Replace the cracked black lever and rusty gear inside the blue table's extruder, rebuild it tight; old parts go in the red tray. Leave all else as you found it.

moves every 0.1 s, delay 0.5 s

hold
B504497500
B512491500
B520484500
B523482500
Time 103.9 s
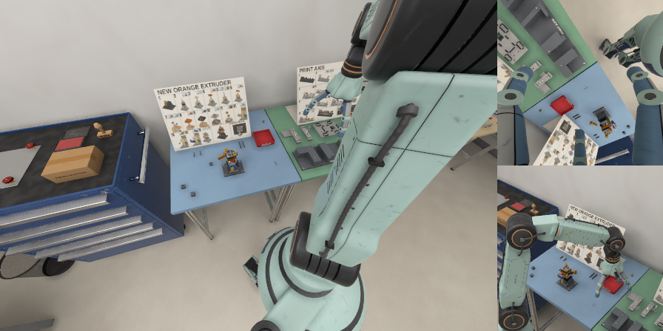C554 R569593365499600500423499436142t500418647i571541647m429541647e537507287

B517486500
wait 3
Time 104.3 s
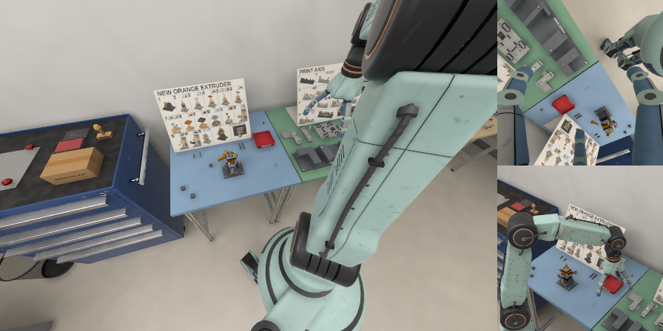C554 R569593365499600500423500436142t500418647i571541647m429541647e537506288

hold
hold
hold
hold
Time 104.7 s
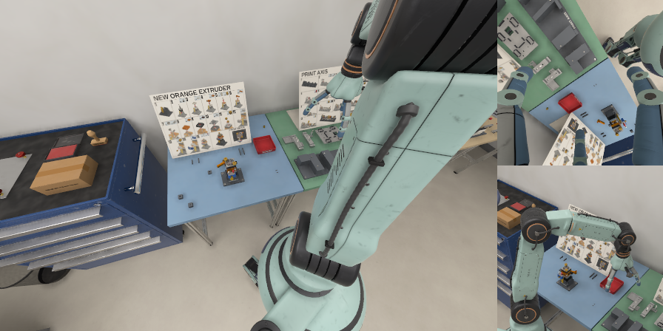C554 R569593365499600500423499436142t500418647i571541647m429541647e537507288

hold
hold
R491503496500502500500
R480506491500505500500
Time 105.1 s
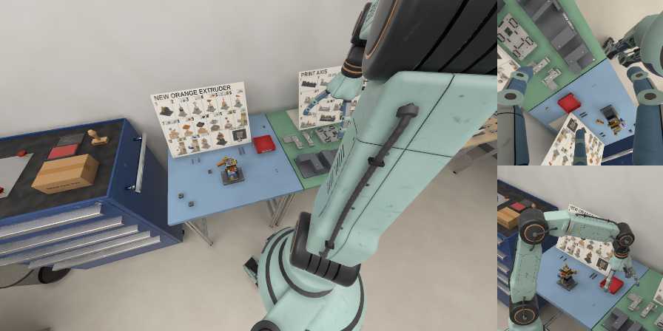C554 R569593365499600500423499436142t500418647i571541647m429541647e537507287

R467508485500509500500
R456511481500511500500
R450513478500512500500
R450513478500513501500
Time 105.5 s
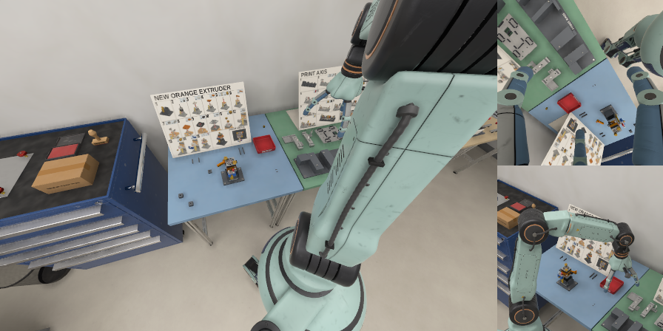C554 R567594364499600499422499437142t500418647i571541647m429541647e536506286

R450513478500513501500
R449514478500513501500
R449514478500513501500
R449513478500513501500
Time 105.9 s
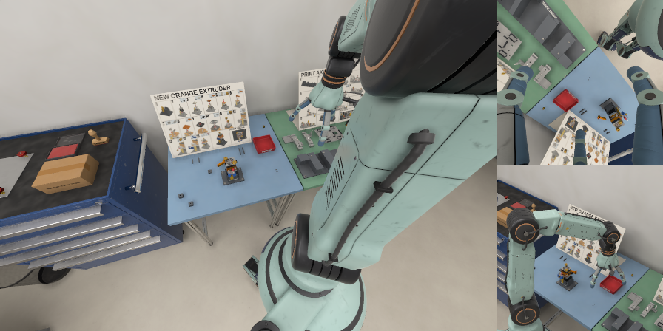C554 R547599355500600500412500452142t500418647i571541647m429541647e532505276

R448513477500514501500
R448514477500514502500
R450514479500513502500
R453512480500512502500
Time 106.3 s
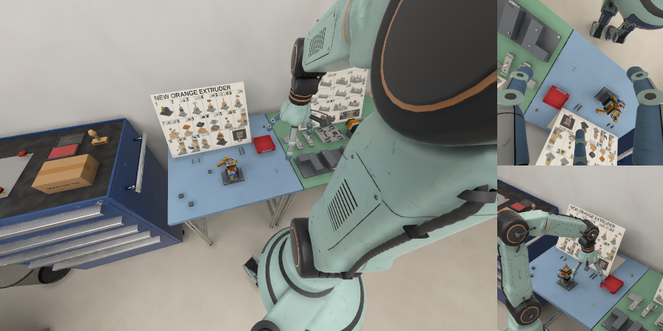C554 R527604346501600500405501468142t500418647i571541647m429541647e531504267

R462509484499509502500
R474507489499506501500
R487504495
R496501498500501501500
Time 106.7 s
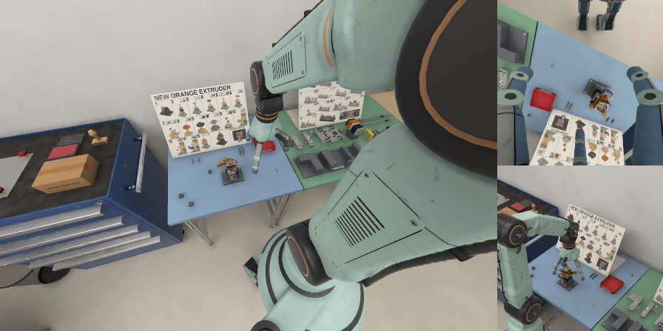C554 R505610336501600501401501488142t500418647i571541647m429541647e534504266

hold
R500500500
R500500501500501501500t500505500i495497500m505497500
R499501502500510501500t500512500i490494500m510494500
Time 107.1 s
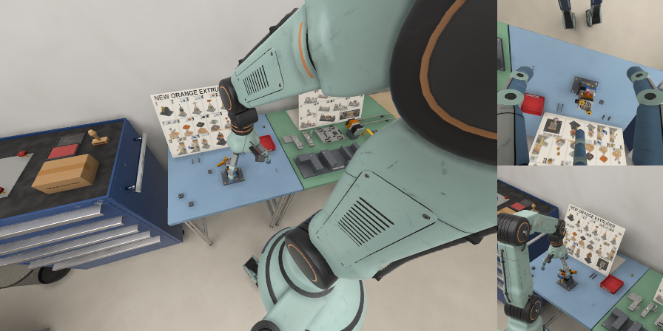C554 R494613331501600500400501498142t500418647i571541647m429541647e533504269

R498503503500520500500i490494500m510494500
R497505505500531500500t500510499i491495499m509495499
R496506507500539500500t500507500i491495500m509495500
R496506507500543500500t500506500i490495500m510495500
